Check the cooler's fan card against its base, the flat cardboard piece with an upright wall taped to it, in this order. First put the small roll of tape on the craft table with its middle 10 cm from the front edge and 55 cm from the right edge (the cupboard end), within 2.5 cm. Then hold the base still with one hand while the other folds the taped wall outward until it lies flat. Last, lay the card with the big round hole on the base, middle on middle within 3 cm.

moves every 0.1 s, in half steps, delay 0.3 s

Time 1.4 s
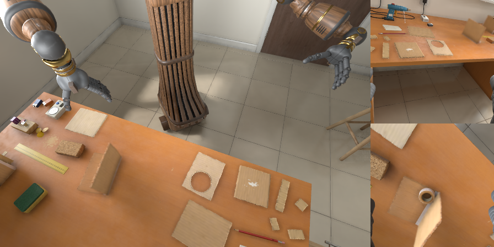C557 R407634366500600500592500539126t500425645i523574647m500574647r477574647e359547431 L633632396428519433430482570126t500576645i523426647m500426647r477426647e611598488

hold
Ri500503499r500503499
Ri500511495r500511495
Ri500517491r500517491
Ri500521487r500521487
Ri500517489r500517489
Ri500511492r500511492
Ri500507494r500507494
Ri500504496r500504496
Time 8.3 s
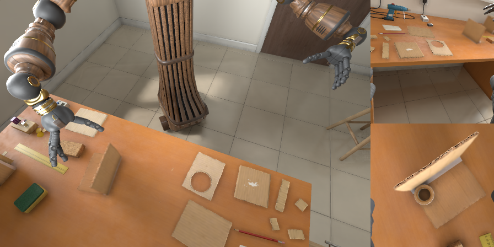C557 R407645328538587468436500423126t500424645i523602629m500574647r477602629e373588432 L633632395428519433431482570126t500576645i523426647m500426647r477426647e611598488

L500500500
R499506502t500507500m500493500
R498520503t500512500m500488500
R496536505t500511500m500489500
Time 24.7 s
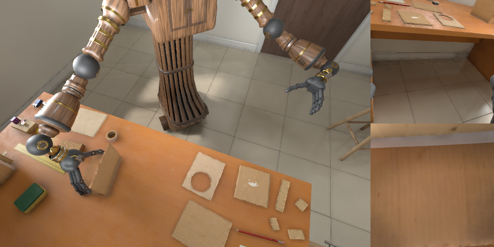C557 R399695319552584487485494401126t500408634i523586639m500586639r477592635e397628405 L633675396428518433431482570126t500576645i523426647m500426647r477426647e611641488

hold
R508502503500498500500t500503502r500497502 L487502488498502499500t500498500i500502500m500502500r500502500
R518502506500494500500t500503502i500498501m500498501 L469506474497504498500t500490500i500510500m500510500r500510500
R528504506500488500500t500503502r500496503 L448512456496508495500t500488500i500512500m500512500r500512500
R537504508500482500500 L434516445496510492500t500489500i500511500m500511500r500511500
R547504511500478500500 L424514438495510494500t500492500i500511500m500511500r500511500
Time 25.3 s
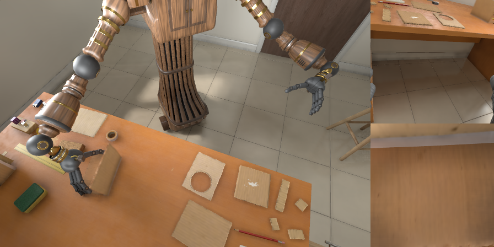C557 R399695319552585487486494401126t500408634i523586639m500586639r477592635e396628406 L632675395428518433431482570126t500575645i523426647m500426647r477426647e611641487

R556502512498476499500 L420510437493510492500t500493500i500511500m500511500r500511500
R564502515498472499500 L416506439494512491500t500494500i500511500m500511500r500511500
R565504517500470500500 L415504441493514490500t500494500i500511500m500511500r500511500
R568504516501470498500 L412504444493514490500t500493499i500511500m500511500r500511500
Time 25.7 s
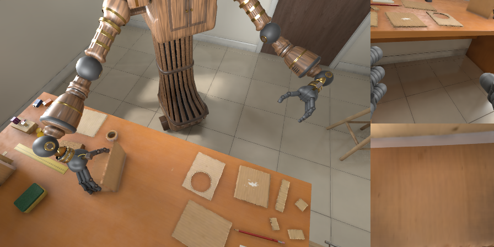C557 R407695321553585494498494400126t500408634i523585640m500584640r477592635e399630406 L618678383424519438435488575104t500563645i523441647m500441647r477441647e604642478

R568502516500472497500 L411500445493512490500t500492499i500511500m500511500r500511500
R570502517498470499500 L410496447492512491500t500491500i500511500m500511500r500511500
R568502519500470500500 L409492451492514491500t500490500i500510500m500510500r500510500
R570502517500470500500 L408490453491514488500t500490500i500505500m500505500r500505500
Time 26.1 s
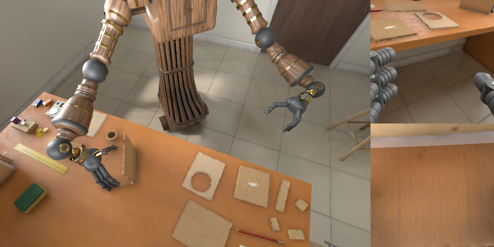C557 R421695325553585506520494402126t500408634i523584640m500584640r477592635e404634405 L598679370420522445443497582084t500556646i523454647m500454647r477454647e596642467

R568502516500470497500 L405490453491514488500t500490500i500504500m500504500r500504500
R567502518500470497500 L404486458490516490500t500490500
R567502518500470500500 L403484462490516490500t500498499i500503499m500503499r500503499
R570502517500470500500 L404482465490516487500t500490499i500507499m500507499r500507499
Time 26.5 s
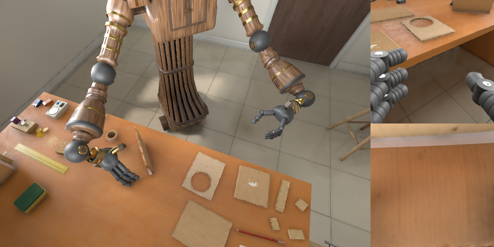C557 R435695329550585517541494409126t500408634i523584640m500584640r477592635e412637404 L578678359416525452452506587063t500546645i523465647m500465647r477465647e586640458

R571502519501470498500 L404480468490516487500t500498500i500501500m500501500r500501500
R571502519501472498500 L403480472488516489500t500490499i500504500m500504500r500504500
R571502519500472500500 L404478475487516488500t500499500i500497500m500497500r500497500
R568502516498472499500 L407476477487516488500
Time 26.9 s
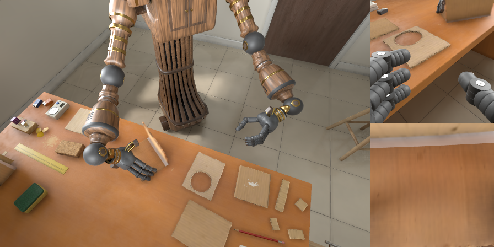C557 R450695333545585528561494421126t500408634i523584640m500584640r477591635e422639402 L556675350413529460464517592052t500538645i523469646m500469646r477469646e576635449

R561502516500474500500 L414476481488514489500i500497500m500497500r500497500
R552500514500478500500 L434482488492510491500
R543500513501482498500t500504503 L458488493495508494500
R531500508501486498500 L480494497
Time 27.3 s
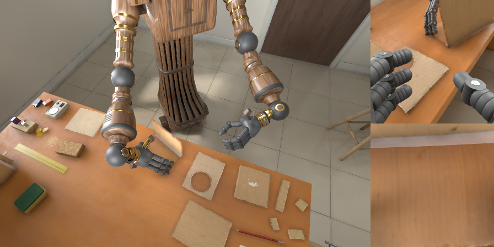C557 R464695337539585537576494435126t500407634i523584640m500584640r477591636e433639401 L534670344411534469478529593047t500533645i523469646m500469646r477469646e565630443

R521502506500492500500
R512502504500496500500t500504502i500499501m500499501
hold
hold
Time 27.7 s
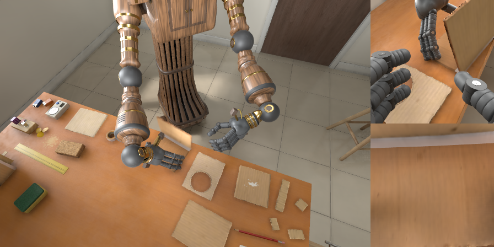C557 R473695340533584542584494446126t500408635i523584640m500584640r477591636e441638399 L524667342411537473485534593049t500534645i523468646m500468646r477468646e560627440

hold
L483498502500502503500
L464496505504506505500
L446496509506508505500
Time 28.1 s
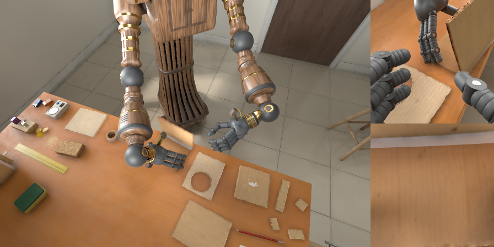C557 R475695340532584543585494448126t500409634i523584640m500584641r477591635e442638399 L524667342411537472485534593049t500534645i523468646m500468646r477468646e560627440

R499502502 L438494513508508506500
R499502502 L440500517510506510500
R501502498 L454508518510504513500
L463514520509504514500
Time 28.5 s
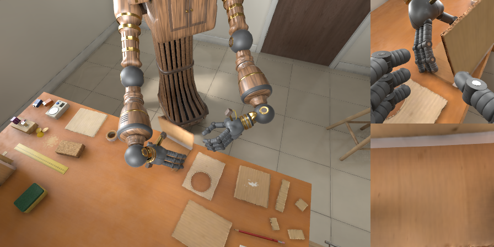C557 R474695340532584543585494448126t500409635i523584641m500583641r477592635e442638400 L516667343409535477488531594049t500534645i523468646m500468646r477468646e557625439

L470510520508502513500
L475510524504504511500
L482512527498508509500
L495508524489512504500
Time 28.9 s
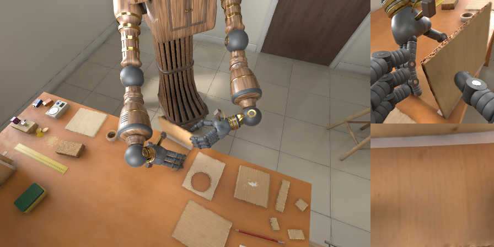C557 R475695340532584543585494448126t500409635i523584641m500583641r477592635e442637399 L505668347405528483489523597049t500534645i523468646m500468646r477468646e553624438

L508508523484514501500
L513504522481514498500
L514502521480514497500
L511504516478512496500
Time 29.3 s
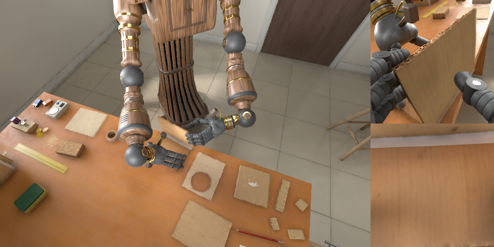C557 R475695340532584543585494448126t500409634i523584641m500583641r477592635e442638399 L501670352403521488493524597049t500534645i523468646m500468646r477468646e552627439

R500502500 L507504510478510496500
L506504509478510496500
L505502506478508496500
L504502505478508496500
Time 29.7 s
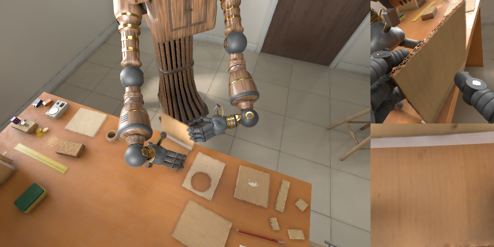C557 R475695340532584543585494448126t500409634i523584641m500583641r477592635e442638399 L504671356403522494503539592049t500534645i523468646m500468646r477468646e553629440

L502504507478510496500
L506506509477510498500
L507508510478510499500
L508510513480510497500
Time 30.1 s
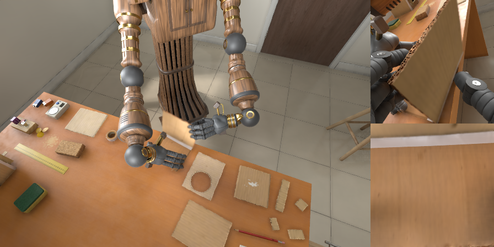C557 R475695340532584543585494448126t500409634i523584641m500583641r477592635e442638399 L505672358403525497511554583049t500534645i523468646m500468646r477468646e553630441

L509510514478510496500
L509512514477510498500
L509510514478510499500
L508514516480510497500
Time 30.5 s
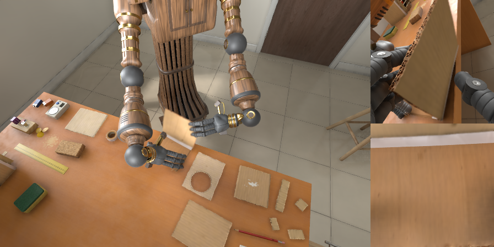C557 R475695340532584543585494448126t500409634i523584641m500583641r477592635e442638399 L507674361404527500519567572049t500534645i523468646m500468646r477468646e553631441

L509516514478510496500
L508516513477510498500
L508518513478510499500
L508518513480508497500
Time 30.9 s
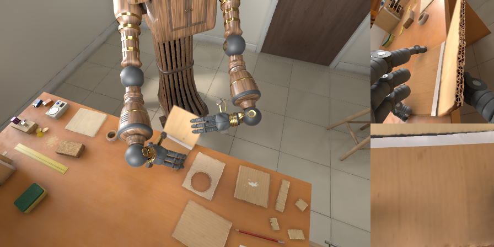C557 R475695340532584543585494448126t500409634i523584641m500583641r477592635e442638399 L509677364404529502525578558049t500534645i523468646m500468646r477468646e553635444

L509518512478508496500
L506520512478510496500
L506520509478510496500
R500502500 L507520508478508496500
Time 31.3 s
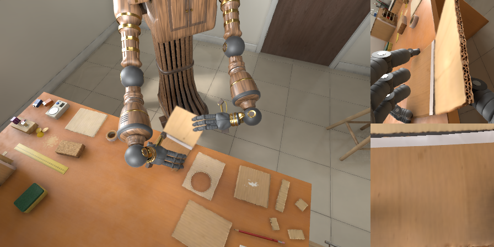C557 R475695340532584543585494448126t500409635i523584641m500583641r477592635e442638399 L511681367405532504530586541049t500534645i523468646m500468646r477468646e553638446

Rr500495503 L507520508480508497500
L502520507482508497500
L502518504482506497500
L502518504482506497500
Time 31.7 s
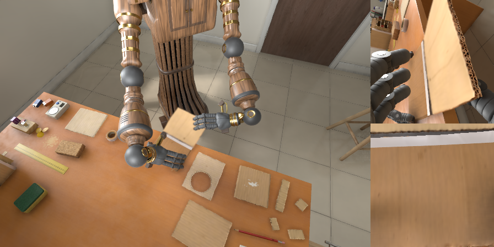C557 R475695340532584543585494448126t500409635i523584641m500583641r477592635e442638399 L512686369407535505536590523049t500534645i523468646m500468646r477468646e553640448

L502518504485506496500
L502514504487506498500
L499510504488506499500
R499502502 L499506502494502498500
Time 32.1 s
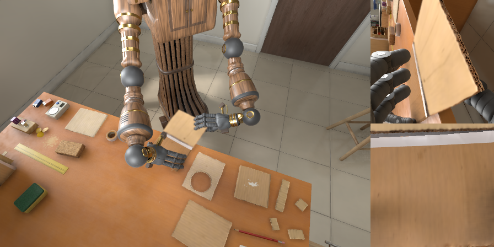C557 R475695340532584543585494448126t500409634i523584641m500583641r477591635e442638399 L513690371408538505539592508049t500534645i523468646m500468646r477468646e554641448

R500502500 L503502500498500499500
L503500500
hold
R500502500 L503500500
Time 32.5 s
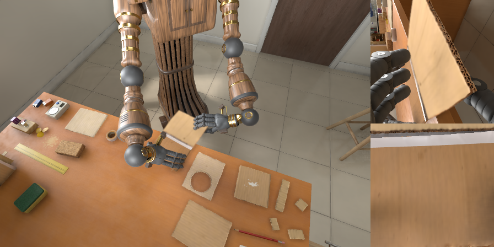C557 R474695340532584543585494448126t500409635i523584641m500583641r477592635e442637399 L513693371409540505540592500049t500534645i523468646m500468646r477468646e553641449

L516500499
L534500498
L552500497
R497502500 L568500493501498498500
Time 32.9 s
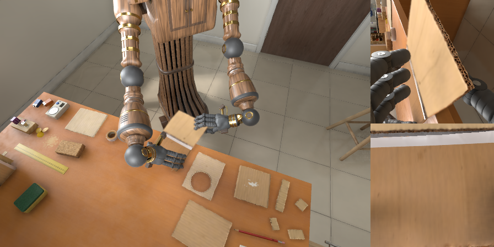C557 R475695340532584543585494448126t500409634i523584641m500583641r477591635e442637399 L513693371409540505540592500049t500534645i523468646m500468646r477468646e554641448

R488502499498504499500 L576504492504492495500
R475502496498508499500 L578508493509484492500
R458502493500514500500 L568512493511476488500
R446502489501520498500 L558514493512472487500
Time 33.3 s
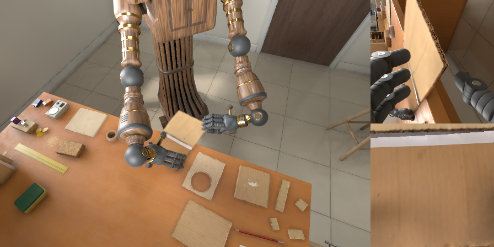C557 R475695340532584543585494448126t500409634i523584641m500583641r477591635e442638399 L524693371409541505541591500049t500534645i523468646m500468646r477468646e561635445

R432502487501524498500 L552514494512472487500
R424502485498528499500 L553514493514472485500
R419502484498530499500 L553516493515472486500
R419504484500532500500 L553514493512472487500
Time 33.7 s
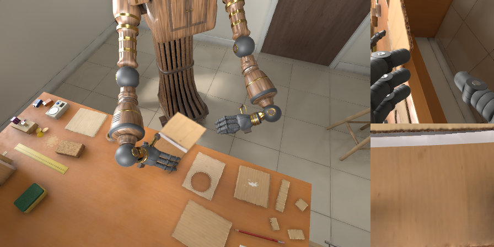C557 R467695339537584540579494439126t500409635i523584641m500583641r477592635e435639400 L540696369412548493546587515049t500534645i523468646m500468646r477468646e567641451

R420504483500532500500 L550512493512472487500
R420504483498532499500 L549516492514472485500
R420504483498532499500 L547514491512472487500
R420504483500532500500 L543512493511476488500
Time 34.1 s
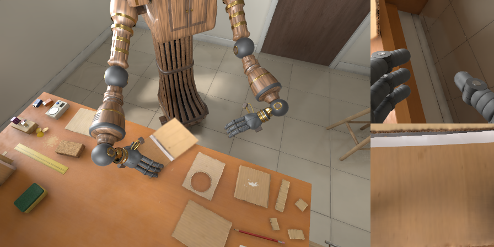C557 R451695335544584531564494423126t500409635i523584641m500583641r477592635e423639402 L553699367421558481550580534049t500534645i523468646m500468646r477468646e569647457

R423504482500532500500 L532510494509482492500
R427504480498532499500 L521506496505488494500
R429504481500532500500 L511504498502494497500
R430504483499532502500
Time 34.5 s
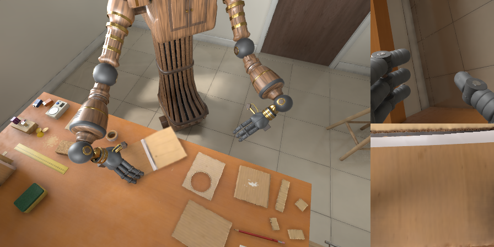C557 R434695330550584519544494410126t500409635i523584641m500583641r477592635e411637404 L564703366432568472548570552049t500534645i523468646m500468646r477468646e571650460

R433504482499532502500 L502498501
R433504482500532500500
R436504482500530500500 L500500500
R439504484500528500500
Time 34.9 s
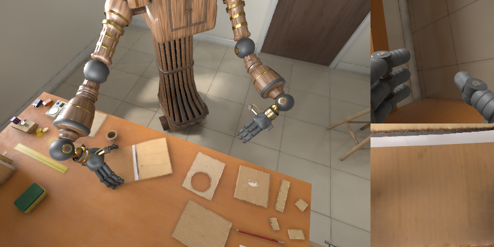C557 R420695326553584506521494402126t500409634i523584641m500583641r477592635e403634406 L567704365435570470547568557049t500534645i523468646m500468646r477468646e572650461

R448504486500524500500
R457504487500520500500
R465504494500516500500
R476504495500512500500 L498498499
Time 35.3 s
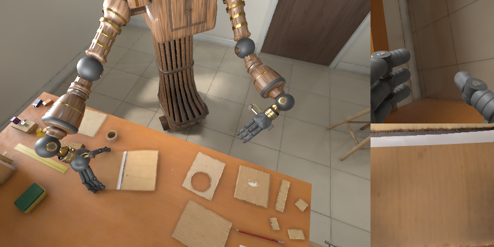C557 R406695322553584494499494400126t500409635i523584641m500583641r477592635e399630405 L567703365435570470547568557049t500534645i523468646m500468646r477468646e572650461

L501500498
hold
hold
R500504500500500500500
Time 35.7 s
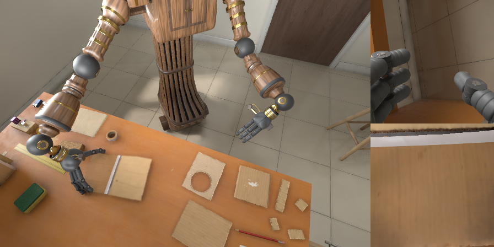C557 R399695320553584488486494401126t500409634i523584641m500583641r477592635e397627405 L567703365435570470547568556049t500534645i523468646m500468646r477468646e572650461

hold
hold
hold
R497504500
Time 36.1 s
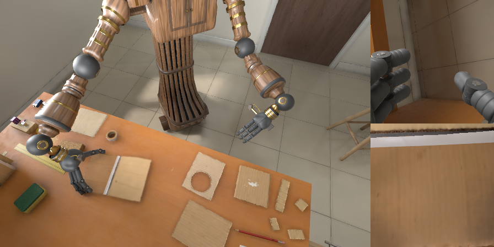C557 R399695320552584487486494401126t500408634i523584641m500583641r477591635e397628405 L567703365435570470547568556049t500534645i523468646m500468646r477468646e572650461

hold
R500504500
L498500499
hold
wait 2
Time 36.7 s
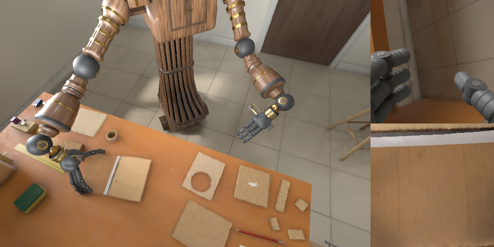C557 R399695319552585488486494401126t500408634i523584641m500583641r477591635e397628405 L567703365435570470547568556049t500534645i523468646m500468646r477468646e572650461

Rt500502501r500498501
Rt500499500r500500501
Rt500498499i500502499m500502499r500502499
Rt500497498i500503498m500503498r500503498
Rt500497496i500505496m500505496r500504497
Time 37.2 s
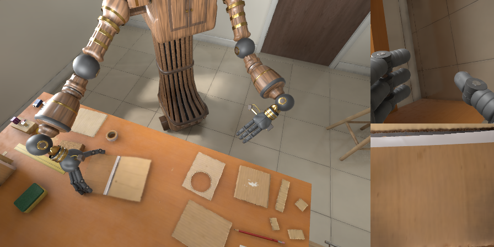C557 R399695319552584487486494401126t500408634i523584641m500583641r477591635e396628405 L567703365435570470547568556049t500534645i523468646m500468646r477468646e572650461

Rt500492492i500513491m500513491r500508494 L498500499
Rt500491491i500513492m500513492r500508494
Rt500493494r500507495 L498500499
Rt500499499r500506495
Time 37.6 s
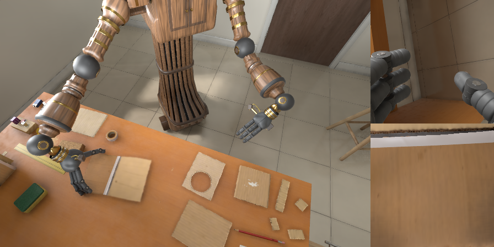C557 R399696319552584488486494401126t500405632i523587638m500587638r477595633e397628405 L567703365435570470547568557049t500534645i523468646m500468646r477468646e572650461

Rt500501502r500503498
R502490501t500502502r500499500
R503476500r500499501
R506456499
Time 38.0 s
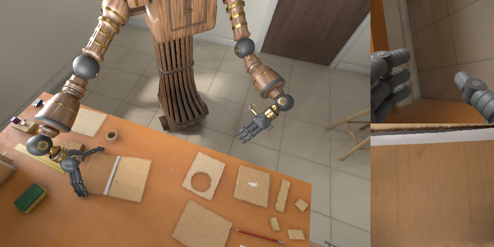C557 R398696319552584488486494401126t500399625i523599631m500599631r477600630e397628405 L567704365435570470547568556049t500534645i523468646m500468646r477468646e572650461

R512434497
R520424497
R530422497
R528432496
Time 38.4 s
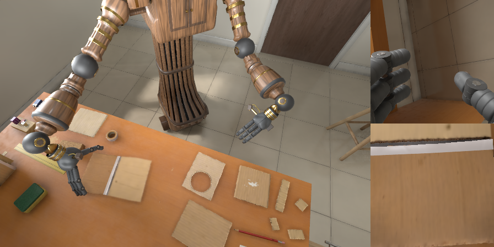C557 R399689319552585488486494401126t500400627i523599631m500599631r477599631e394628407 L567704365435570470547568556049t500534645i523468646m500468646r477468646e572650461

R518452499
R510472500
R506488499 L500500500
R504498498 L501500498
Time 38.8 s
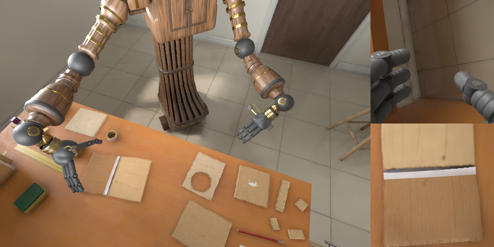C557 R405673318552585487486494401126t500400627i523599631m500599631r477599631e390627410 L566704365435570470547568556049t500534645i523468646m500468646r477468646e572650461

hold
R500500500
Rt500501502m500499501
Rt500507506i500501499m500493505r500501500
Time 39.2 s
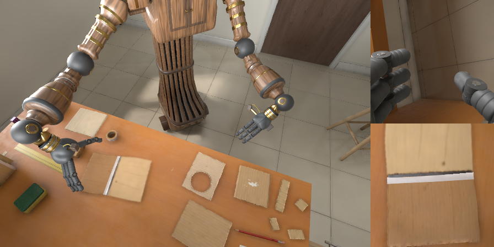C557 R406671318552584488486494401126t500400627i523599631m500599631r477599631e389627410 L567704365435570470547568557049t500534645i523468646m500468646r477468646e572650461

Rt500515513i500501500m500485511r500502499
Rt500521515i500500501m500479513r500501500
Rt500520513i500503499m500481511r500502499
Rt500514508
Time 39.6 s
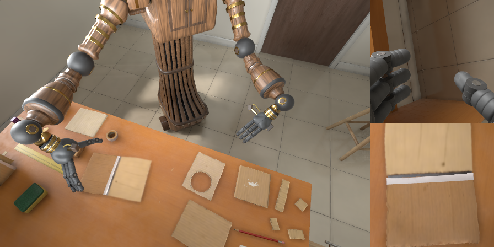C557 R406671318552584488486494401126t500403630i523599631m500595634r477600630e390627410 L567704365435570470547568557049t500534645i523468646m500468646r477468646e572650461

hold
hold
hold
R509500502502506501500t500509500m500491500
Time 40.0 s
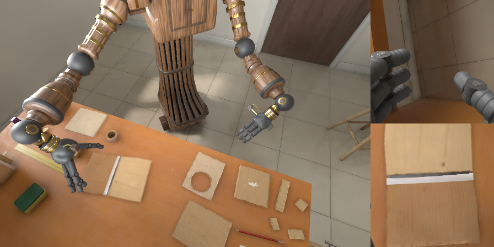C557 R406671318552584488486494401126t500422644i523603629m500575646r477603629e390627410 L567704365435570470547568557049t500534645i523468646m500468646r477468646e572650461

R522502501502514501500t500512500m500488500
R538502503503522502500t500512500m500488500 L500498503
R552504501503530502500t500509500m500489500
R560508500505534504500t500508500m500489500 L500500497
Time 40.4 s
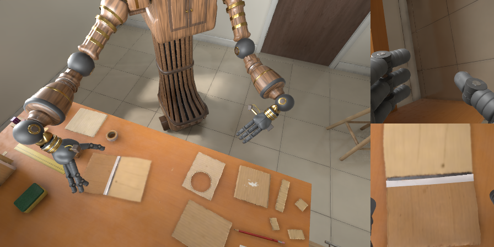C557 R408672318551585487483495402123t500428645i523603629m500569647r477603629e390627410 L567704365435570470547568557049t500534645i523468646m500468646r477468646e572650461

R560508500506536502500t500507500m500489500
R561508499506536502500t500506500m500489500
R563506500506536502500t500507499m500488496
R564506501506536502500t500507499m500488492
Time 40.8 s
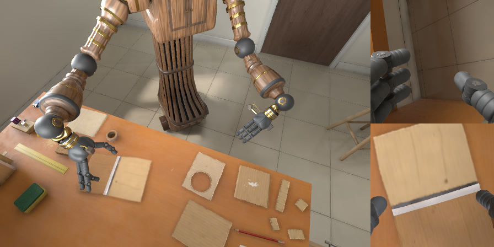C557 R419673318545587478461497408097t500440645i523603629m500555647r477603629e389633415 L567704365435570470547568557049t500534645i523468646m500468646r477468646e572650461

R566506499505536504500t500508499m500487486 L500500500
R564506498505536504500t500509499m500489487
R564506498506536502500t500509496m500496494 L502498501
R566508499506534502500t500510492m500497496
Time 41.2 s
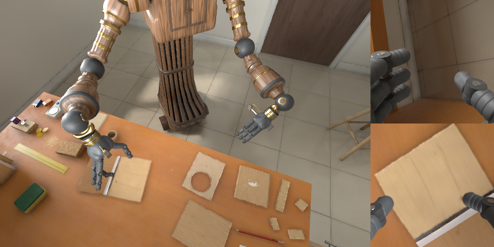C557 R433675318536589471436500423074t500448645i523603629m500539641r477603629e394640417 L567704365435570470547568556049t500534645i523468646m500468646r477468646e572650461

R564508501505534504500t500510489
R563506500505536504500t500512489m500501500
R562506501505536504500t500506498i500498501m500496499r500498501
R563506500505536504500t500498501i500500499m500499500r500499500 L499498502
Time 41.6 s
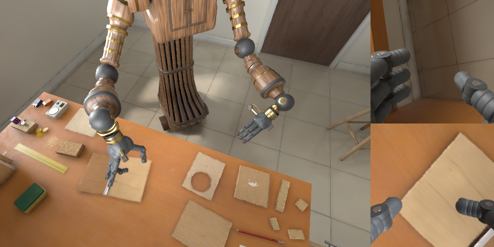C557 R448677317525591466418501443054t500459640i523603629m500531631r477603629e408648416 L567703365435570470547568556049t500534645i523468646m500468646r477468646e572650461

R568506496505536504500t500499497i500501499r500501499
R568508496506534505500t500501495m500501500
R565508497506534505500t500503496
R564506498505536504500t500501500i500497502m500497499r500498502
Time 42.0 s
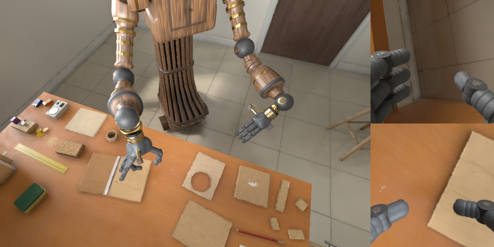C557 R461678317512592464405501469046t500465634i523601630m500529630r477601630e425653415 L566703365435570470547568556049t500534645i523468646m500468646r477468646e572650461

R563506500505536504500t500501500i500499501m500501500r500499501
R561508499505536504500i500499501m500498499r500499501 L500500500
R561508499506536502500t500502499i500496503m500497499r500496504
R560508497506536502500i500494505r500494505
